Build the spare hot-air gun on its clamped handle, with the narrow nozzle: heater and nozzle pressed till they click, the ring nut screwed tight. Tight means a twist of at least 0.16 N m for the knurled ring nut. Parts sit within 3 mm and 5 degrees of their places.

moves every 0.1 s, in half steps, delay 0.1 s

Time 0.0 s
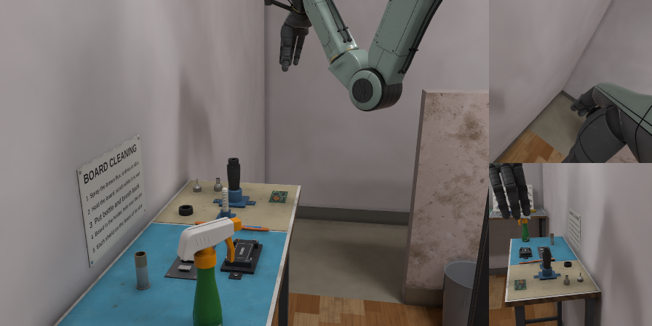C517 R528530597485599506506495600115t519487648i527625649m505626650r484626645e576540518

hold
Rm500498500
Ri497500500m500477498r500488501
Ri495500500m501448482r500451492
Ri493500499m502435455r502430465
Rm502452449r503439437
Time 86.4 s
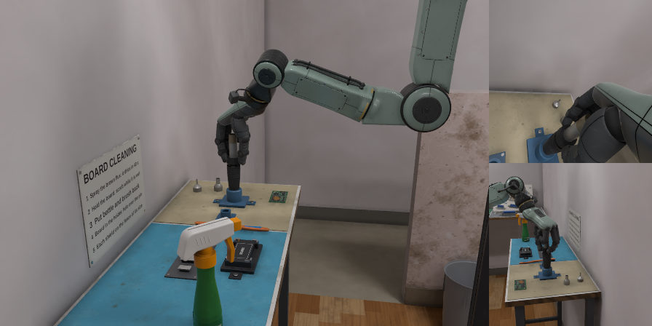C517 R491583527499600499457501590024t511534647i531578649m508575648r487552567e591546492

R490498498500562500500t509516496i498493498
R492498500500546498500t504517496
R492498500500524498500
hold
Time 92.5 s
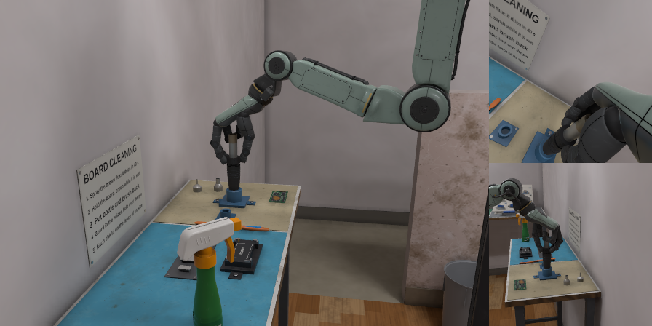C517 R490583528500600497410502544024t511533647i532578650m508575649r487550569e597546491

R498500494502560500500t517517496i497491497r500501498
R496498492500562500500m500498499r500501499
R492498492500564500500
R490500490500568498500
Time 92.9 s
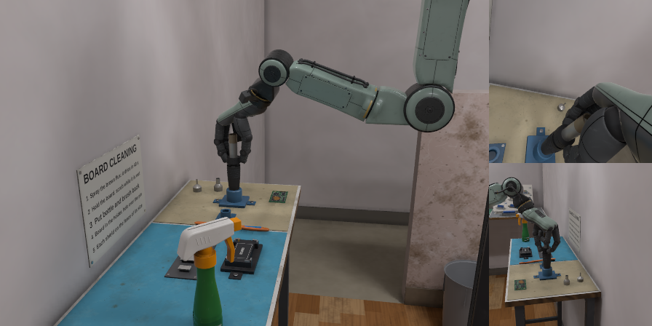C517 R490583528499600498435501576023t512534647i531578650m508573648r487551568e595546492

R492500494500572498500
R490500496500566500500t509516497i499492498m500496499
R486498494500554500500
R488498494500534498500
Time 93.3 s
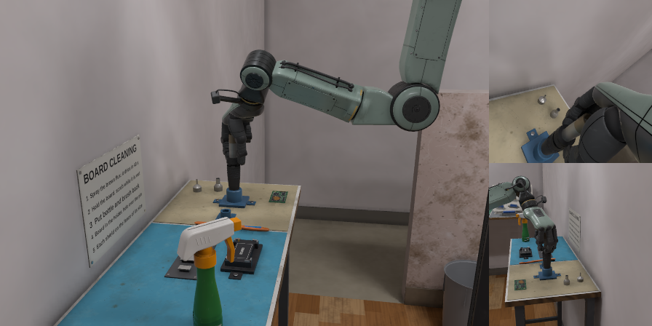C517 R491583527498600499483501599020t506536646i531577649m508574648r487551567e585545492

R490498496500514498500t516513498
hold
R490500498498502500500t517514498m499495498
R490500498
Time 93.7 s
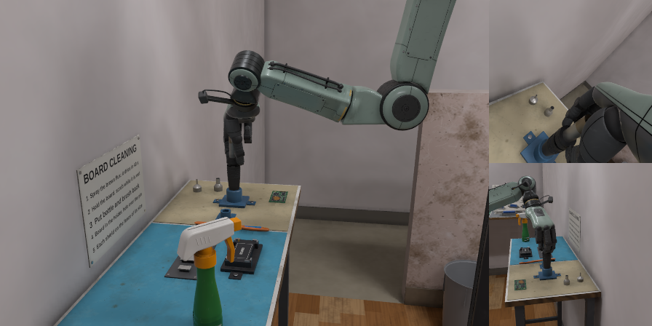C517 R490583527499600500490500599021t506536647i531577650m508575649r487551567e582545492

Rt515513498i499493498
Rt507506499i499497499m500498499
Rt499500500i500501500m501500500
R492500498498498500500t500499500m501501500
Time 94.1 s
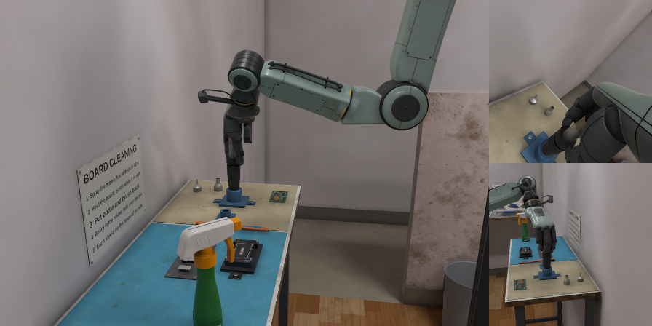C517 R490583527498600499490501599022t506535647i531577650m507575649r487551567e582544492

Ri500501500
R496500498500498498500t502500500i500501500m500501500
R496500498500496498500t503499500i500503500m500501500
R498490498498490500500t505495500i500506500m500506500r500499502
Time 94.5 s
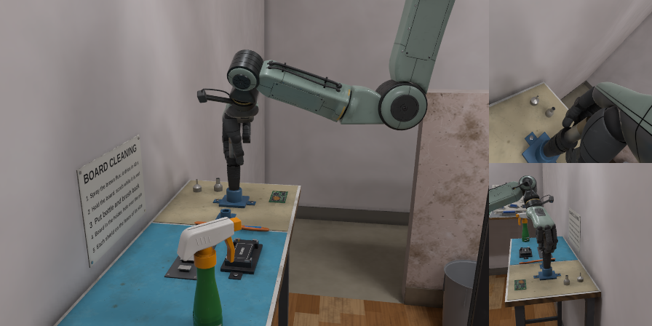C517 R489583527499600499489501599027t504532647i531579650m508577649r487551567e582544492

R500472498498480500500t512491501i500509500m500512500r500498506
R500448500500468498500t514490501i500508500m500513500r500499506
R500428502500456498500t510495501i500504500m500507500r500499507
R490418508500456500500t504499501m500501500r500499506
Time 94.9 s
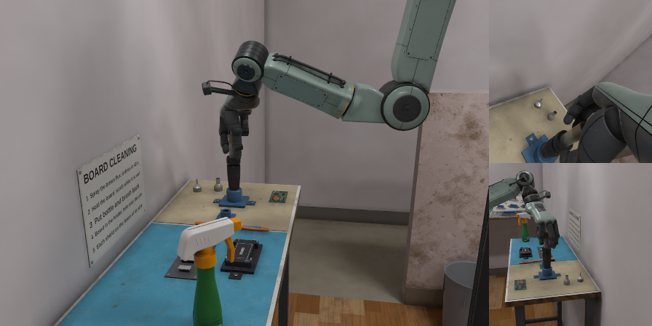C517 R489574527499600499470501595047t517523648i531588650m508590649r487550573e584545493

R478420518500466500500r500499505
R453450541
R427488563500504498500r500500502
R417524570500514498500t501501500
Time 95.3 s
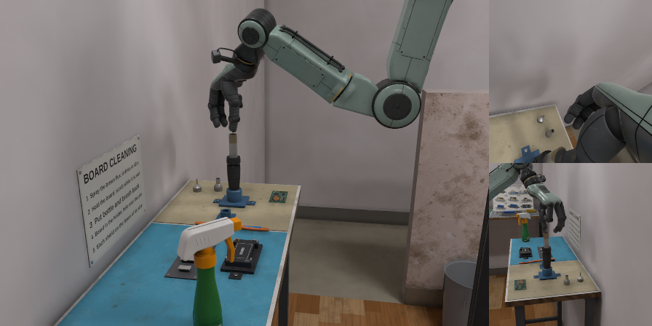C517 R482561534500600499452501588047t519523648i531588650m508589649r487549579e572542496

R421554565502516500500
R437578555502518502500
R455594541502518502500
R470602527504516502500
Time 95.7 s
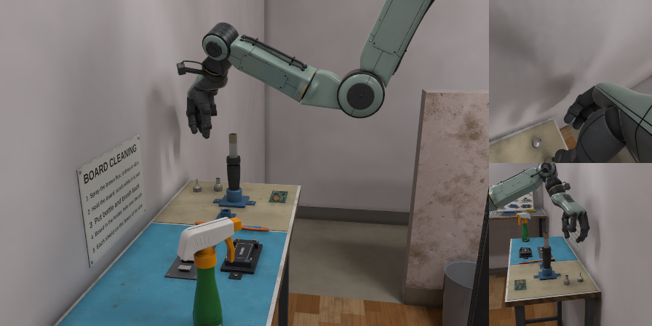C517 R465577548501600498464502593046t520524649i531588650m508589649r487549580e560538501

R482602514504512502500
R492582506502508502500
R498556500502506502500
R502530500
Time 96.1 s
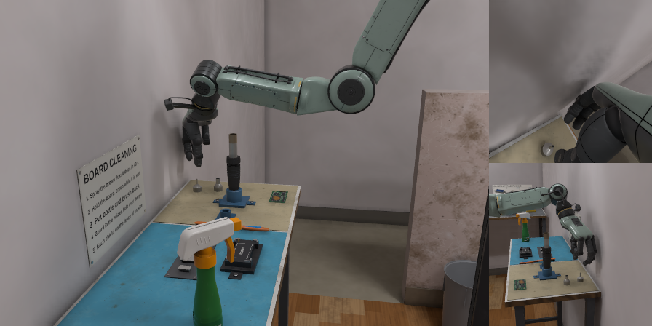C517 R462593550501600499471501596046t520524648i531588650m508589649r487549580e558537501

R502512498
hold
hold
R502516498
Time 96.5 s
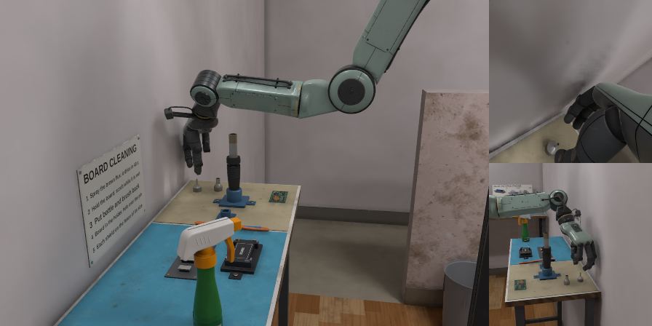C517 R462596550500600500471500596046t520524649i531588650m508589649r487549580e558537501

R504534498t500503500i500497500m500497500
R504550498t500504500i500499500m500499500r500500499
R504556498t500501500r500499500
R502550498
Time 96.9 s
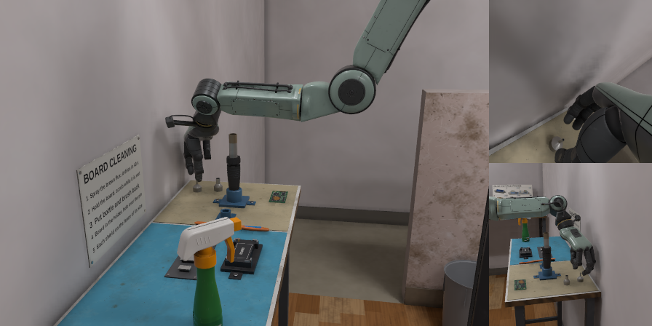C517 R463606550501600500471500596042t520526649i531587650m508588649r487548579e558537501

R500536500t500506499i500497500m500497500r500500499
R500516500t500501500i500499500m500500501r500501500
R500504500t500501500
Rt500498500m500499500r500500501
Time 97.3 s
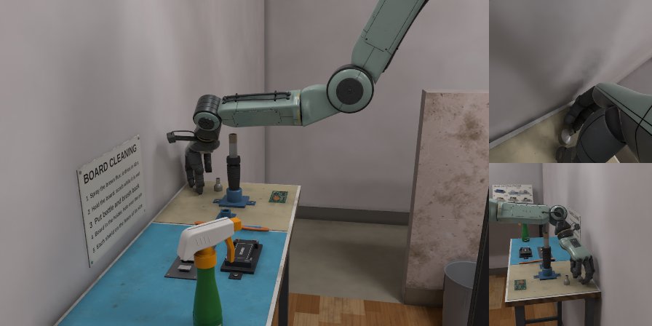C517 R463611550500600500471500596039t520529648i531586650m508587650r487549579e557537501

Rt500498501m500499500
Rt500499501i500499501m500498500
Rt500503500i500496500m500495500
Rt500504500m500495500
Rt500505500i500494500m500495500
